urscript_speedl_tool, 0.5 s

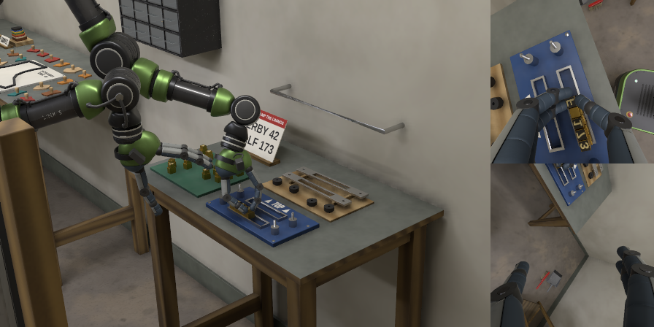R -161 659 1375, 67 74 6, 74 -67 7, 126, tips 0 -75 146, 12 74 147, -12 74 147. L -29 847 1632, 28 92 -28, -95 22 -24, 6, tips 0 12 145, 12 -8 145, -12 -13 147. Base. Camera 888, -2 41 91, 100 4 0

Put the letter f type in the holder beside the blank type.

speedl(in_tool([0.000, 0.000, 0.000, 0.00, 0.00, 0.00]), a=5) # right
rq_move(0) # right
set_thumb([0.000, 0.000, 0.000]) # right
set_index([0.000, 0.000, 0.000]) # right
set_middle([0.000, 0.000, 0.000]) # right
speedl(in_tool([0.001, -0.001, -0.002, 0.00, 0.00, 0.00]), a=5) # left
rq_move(227) # left
set_thumb([0.000, 0.016, 0.001]) # left
set_index([0.000, -0.010, 0.000]) # left
set_middle([0.000, -0.026, 0.005]) # left
set_base([0.000, 0.000, 0.000])
